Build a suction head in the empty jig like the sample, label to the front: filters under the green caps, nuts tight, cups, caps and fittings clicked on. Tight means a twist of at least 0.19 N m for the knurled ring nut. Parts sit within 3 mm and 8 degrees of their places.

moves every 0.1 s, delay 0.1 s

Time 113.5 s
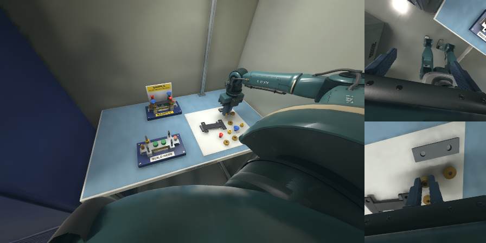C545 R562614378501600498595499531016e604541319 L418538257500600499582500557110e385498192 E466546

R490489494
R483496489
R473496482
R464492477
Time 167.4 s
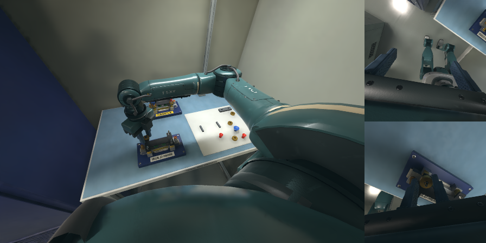C545 R464603327502600501547498588025e536548345 L418538257500600499582500557110e385498191 E466546

R499500498500555500500
R499500498500560500500e500500500
R499500498500560500500
R499500498500560500500
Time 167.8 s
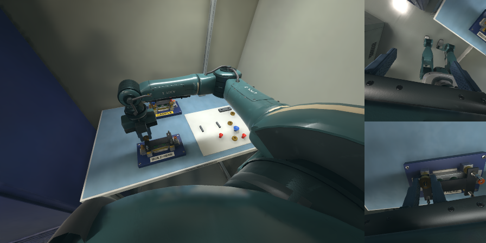C545 R464603327502600501596497528022e536548345 L418538257500600499582500557110e385498191 E466546

R499500498500560500500
R499500498500560500500
R498500498500559500500
R498500498500559501500
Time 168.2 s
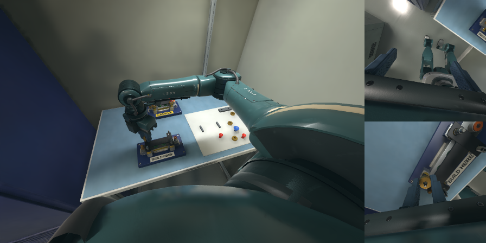C545 R464603327503600501582498442022e536550345 L418538257500600499582500557110e385498191 E466546

R498500498500560501500
R498500499500560500500
R498500499500560500500
R498500499501559501500
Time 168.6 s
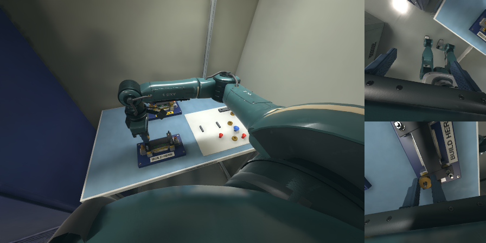C545 R464603327503600500506500400022e536553344 L418538257500600499582500557110e385498191 E466546

R498500499501560500500
R498500499500561500500
R498501500501559500500
R498501500501559500500
